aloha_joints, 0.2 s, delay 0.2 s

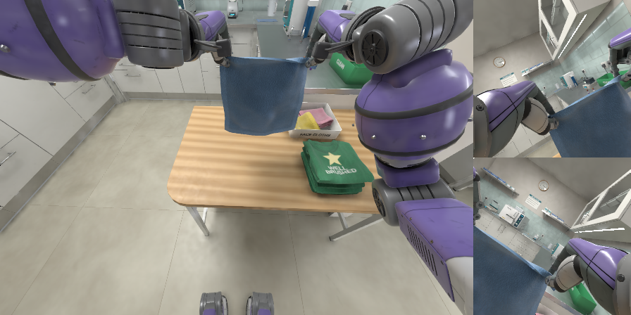R joints 71 28 -17 125 16 -90 31, 584 -178 1158, 57 3 -82, 82 -1 57, 0, tips 16 39 124, 17 56 125, 7 45 62, -10 43 56. L joints 139 40 -106 120 30 -57 98, 583 23 1158, 53 -26 -81, -81 13 -57, 0, tips 15 -40 123, 16 -58 125, 6 -45 63, -10 -44 56. Torso joints 434. Base. Head 0 52. Camera 161 0 1310, 62 0 -78, 0 -100 0
[2.418, 0.700, -1.845, 2.087, 0.530, -0.996, 1.710, 0.00, 0.015, -0.040, 0.123, 0.016, -0.058, 0.125, 0.006, -0.045, 0.063, -0.010, -0.044, 0.056, 1.247, 0.484, -0.305, 2.183, 0.282, -1.576, 0.533, 0.00, 0.016, 0.039, 0.124, 0.017, 0.056, 0.125, 0.007, 0.045, 0.062, -0.010, 0.043, 0.056, 0.434, 0.000, 0.000, 0.000, -0.002, 0.902]

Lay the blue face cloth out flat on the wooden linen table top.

[2.395, 0.730, -1.880, 1.985, 0.512, -0.899, 1.662, 0.00, 0.016, -0.044, 0.122, 0.017, -0.050, 0.123, 0.006, -0.045, 0.063, -0.010, -0.044, 0.056, 1.269, 0.419, -0.363, 2.054, 0.245, -1.458, 0.521, 0.00, 0.016, 0.045, 0.122, 0.018, 0.050, 0.123, 0.007, 0.045, 0.062, -0.010, 0.043, 0.056, 0.433, 0.000, 0.000, 0.000, -0.001, 0.902]
